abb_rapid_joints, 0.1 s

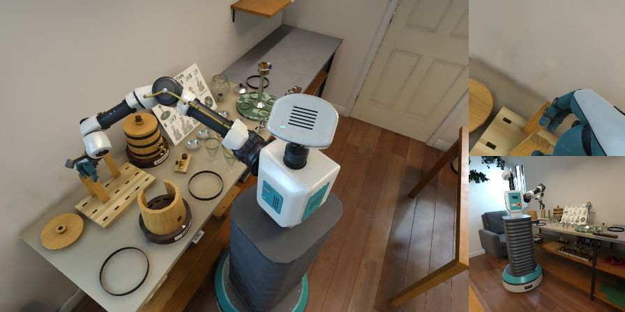R joints -33 125 70 -77 43 -106, 509 -584 998, 12 11 -99, 34 -94 -6, 34, tips 15 22 124, 23 71 125, 6 71 125, -10 40 66, -22 39 60. Torso joints 307. Base. Camera 491 276 1857, -44 -51 -74, -78 63 3
MoveAbsJ [-33.2,125.2,69.5,-77.5,43.0,-106.0], vmax, fine, tool0;
g_MoveTo 33.8;
Set_thumb [15.3,22.3,124.0];
Set_index [23.4,71.1,125.2];
Set_middle [6.0,71.2,125.2];
Set_ring [-9.7,40.3,66.0];
Set_little [-21.7,38.9,59.9];
Set_torso [306.9];
Set_base [0.0,0.0,0.0];

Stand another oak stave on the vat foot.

MoveAbsJ [-33.9,125.3,69.4,-77.1,42.7,-106.0], vmax, fine, tool0;
g_MoveTo 33.4;
Set_thumb [15.4,22.3,124.0];
Set_index [23.4,70.7,124.9];
Set_middle [6.1,71.2,125.1];
Set_little [-21.5,38.9,59.3];
Set_base [0.1,0.0,0.0];
